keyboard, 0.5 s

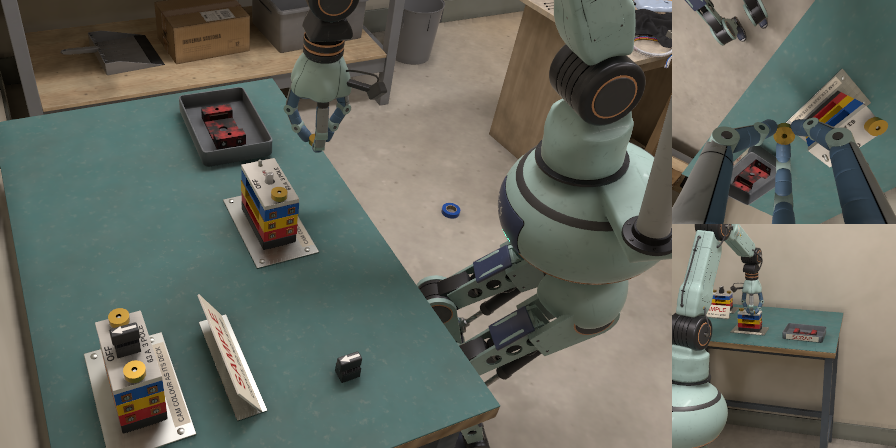R 26 663 924, 1 100 0, -80 1 -60, 19, tips 0 -17 146, 15 9 147, -16 8 146. Camera 796, 6 68 74, 100 -9 0

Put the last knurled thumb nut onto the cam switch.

> a32 r2 s14 q52 x15 index 0 -1 0 middle 0 1 0
